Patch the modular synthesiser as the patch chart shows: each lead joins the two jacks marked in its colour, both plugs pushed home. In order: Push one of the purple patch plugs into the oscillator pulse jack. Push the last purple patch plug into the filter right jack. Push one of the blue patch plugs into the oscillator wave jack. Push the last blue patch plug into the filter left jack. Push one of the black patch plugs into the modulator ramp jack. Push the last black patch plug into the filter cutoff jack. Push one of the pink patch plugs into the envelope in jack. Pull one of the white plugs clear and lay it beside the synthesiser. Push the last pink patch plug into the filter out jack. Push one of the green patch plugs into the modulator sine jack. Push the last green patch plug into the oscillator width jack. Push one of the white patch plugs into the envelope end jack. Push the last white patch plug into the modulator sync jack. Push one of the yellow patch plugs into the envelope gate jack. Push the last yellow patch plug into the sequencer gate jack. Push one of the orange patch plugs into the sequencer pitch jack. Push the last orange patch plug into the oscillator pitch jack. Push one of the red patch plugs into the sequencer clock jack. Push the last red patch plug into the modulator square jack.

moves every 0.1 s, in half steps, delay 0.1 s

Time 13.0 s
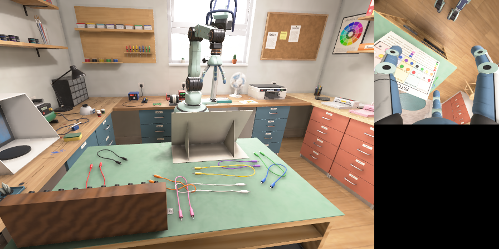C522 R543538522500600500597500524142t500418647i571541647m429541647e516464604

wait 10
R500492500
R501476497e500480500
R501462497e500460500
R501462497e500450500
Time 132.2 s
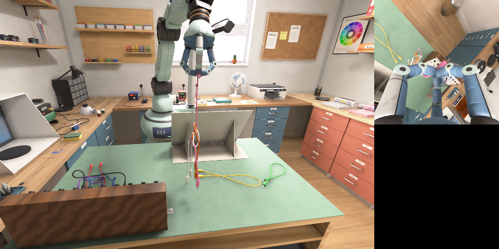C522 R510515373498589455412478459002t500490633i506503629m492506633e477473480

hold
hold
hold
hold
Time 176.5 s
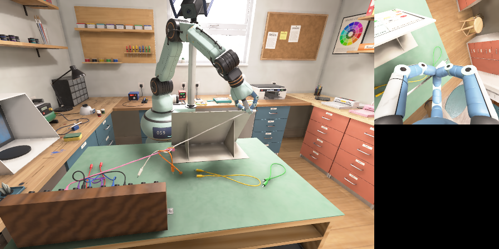C522 R574560432554583514562472427002t500490633i505503630m491506634e489474485

hold
hold
hold
hold
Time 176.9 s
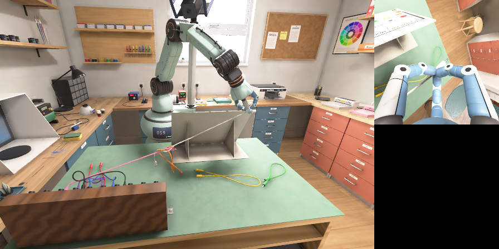C522 R574560432554583514562472427002t500490633i505503630m491506634e489474485

hold
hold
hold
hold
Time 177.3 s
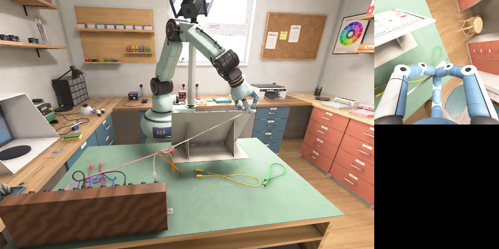C522 R574560432554583514562472427002t500490633i505503630m491506634e489474485

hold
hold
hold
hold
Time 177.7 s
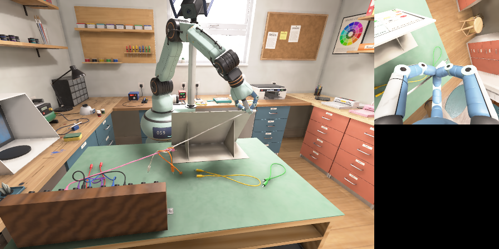C522 R574560432554583514562472427002t500490633i505503630m491506634e489474485

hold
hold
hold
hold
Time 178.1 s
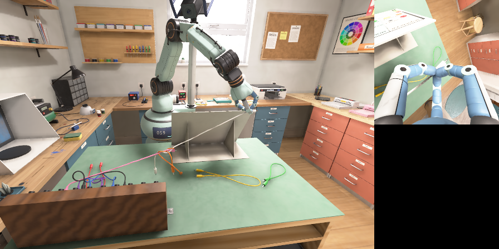C522 R574560432554583514562472427002t500490633i505503630m491506634e489474485

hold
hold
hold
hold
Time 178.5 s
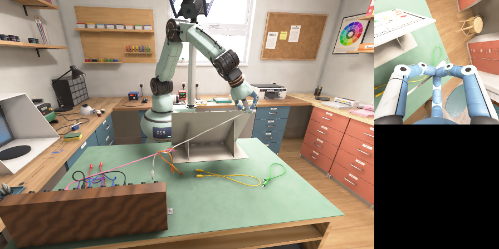C522 R574560432554583514562472427002t500490633i505503630m491506634e489474485

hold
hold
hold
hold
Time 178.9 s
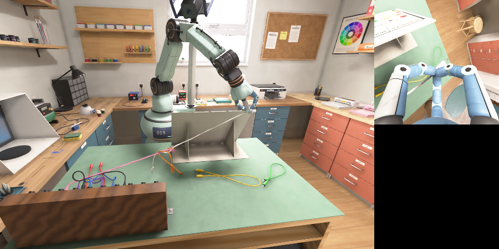C522 R574560432554583514562472427002t500490633i505503630m491506634e489474485

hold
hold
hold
R503500501
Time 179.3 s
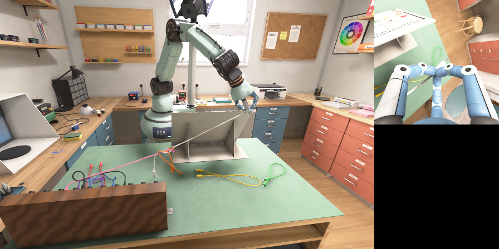C522 R574560432554583514562472427002t500490633i505503630m491506634e489474485

R514498503
R526496506
R533494509
R536492509
